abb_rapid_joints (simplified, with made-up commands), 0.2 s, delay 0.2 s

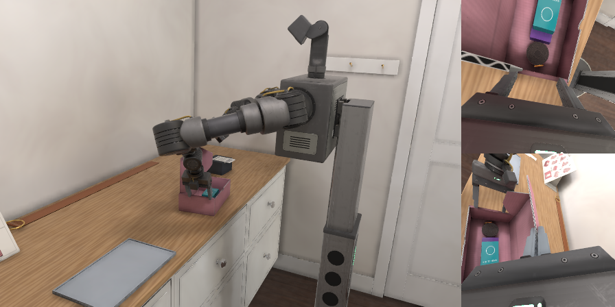R joints 76 40 -91 118 -22 -18 27, 533 -29 273, 39 78 -48, 68 11 72, 2. L joints 74 37 -103 110 -47 -13 74, 453 126 91, 7 -43 -90, -99 -16 0, 80. Torso joints 874. Base. Camera -240 1421 708, 38 -88 -28, -91 -41 4
T_ROB_R: MoveAbsJ [75.6,40.3,-91.4,117.6,-21.6,-18.5,27.3], v10, fine, tool0;
T_ROB_R: g_MoveTo 2.4;
T_ROB_L: MoveAbsJ [74.5,36.9,-102.8,110.4,-47.3,-13.4,74.2], v10, fine, tool0;
T_ROB_L: g_MoveTo 79.5;
Set_torso [874.1];
Set_base [0.0,0.0,0.0];

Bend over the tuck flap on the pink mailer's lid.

T_ROB_R: MoveAbsJ [62.6,41.9,-90.6,119.1,-1.7,-23.5,-2.8], v300, fine, tool0;
T_ROB_R: g_MoveTo 0.2;
T_ROB_L: MoveAbsJ [74.0,36.5,-103.2,109.7,-46.9,-13.8,73.4], v20, fine, tool0;
T_ROB_L: g_MoveTo 79.8;
